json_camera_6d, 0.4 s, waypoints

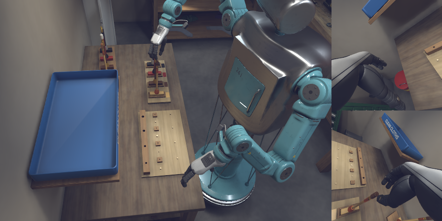R -40 -271 1259, -9 68 73, -62 54 -58, 28, tips 15 26 124, 24 68 125, 6 69 125. L 117 234 929, -4 63 77, 90 -31 30, 96, tips 15 12 123, 21 -106 124, 4 -106 125. Base. Camera 1104, 4 -63 -77
{"right": {"position": [-0.040, -0.271, 1.259], "rotation": [0.782, 0.500, -0.372, -0.617, 0.537, -0.576], "gripper": 0.028, "thumb": [0.015, 0.026, 0.124], "index": [0.024, 0.068, 0.125], "middle": [0.006, 0.069, 0.125]}, "left": {"position": [0.117, 0.234, 0.929], "rotation": [-0.425, -0.710, 0.562, 0.905, -0.307, 0.295], "gripper": 0.096, "thumb": [0.015, 0.012, 0.123], "index": [0.021, -0.106, 0.124], "middle": [0.004, -0.106, 0.125]}, "base": [0.000, 0.000, 0.000]}

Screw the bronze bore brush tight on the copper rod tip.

{"right": {"position": [-0.039, -0.271, 1.259], "rotation": [0.782, 0.499, -0.373, -0.617, 0.538, -0.575], "gripper": 0.028, "thumb": [0.015, 0.025, 0.125], "index": [0.024, 0.069, 0.125], "middle": [0.006, 0.069, 0.125]}, "left": {"position": [0.117, 0.234, 0.929], "rotation": [-0.425, -0.709, 0.563, 0.904, -0.308, 0.295], "gripper": 0.096, "thumb": [0.015, 0.012, 0.123], "index": [0.021, -0.106, 0.124], "middle": [0.004, -0.106, 0.125]}, "base": [0.000, -0.004, -0.011]}
